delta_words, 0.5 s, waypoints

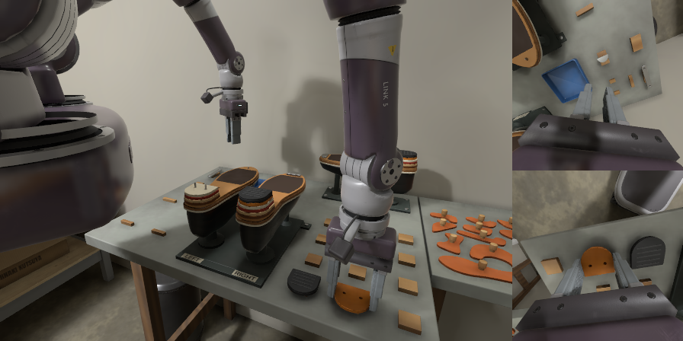R 156 338 360, -1 100 0, -90 -1 45, 55. L -74 180 847, 0 100 0, -49 -1 87, 24. Base. Camera 359, 0 32 95, 100 1 0

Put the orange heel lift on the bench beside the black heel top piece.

R down 4 cw 1 open 11 L right 1 tipaway 0 B500500500
